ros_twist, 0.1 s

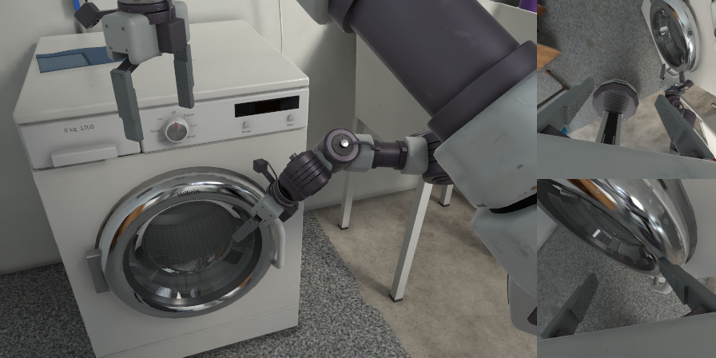R 588 -246 565, 61 -9 -79, -8 -100 5, 102. L 576 15 944, 0 0 -100, 0 -100 0, 104. Camera 188 455 1205, 38 -75 -55, -89 -45 -1

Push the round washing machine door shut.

right_twist: {linear: {x: -0.003, y: 0.004, z: 0.005}, angular: {x: 0.01, y: -0.01, z: -0.03}}
right_gripper: {position: 0.104}
left_twist: {linear: {x: -0.001, y: 0.000, z: 0.000}, angular: {x: 0.00, y: 0.00, z: 0.00}}
left_gripper: {position: 0.104}
